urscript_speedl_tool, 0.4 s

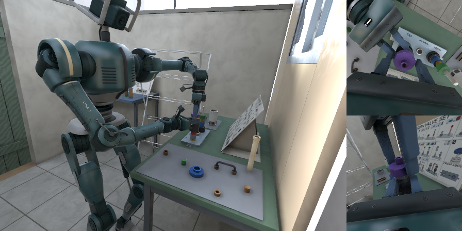R 146 325 931, 79 4 62, 62 0 -79, 25. L 143 290 930, 0 100 -2, 25 2 97, 59. Base. Camera 458, 2 31 95, 100 -7 0

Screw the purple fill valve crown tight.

speedl(in_tool([0.000, 0.000, 0.000, 0.00, 0.00, 0.00]), a=5) # right
rq_move(254) # right
speedl(in_tool([-0.002, 0.000, 0.000, 0.00, 0.01, -2.05]), a=5) # left
rq_move(117) # left
set_base([0.000, 0.000, 0.000])
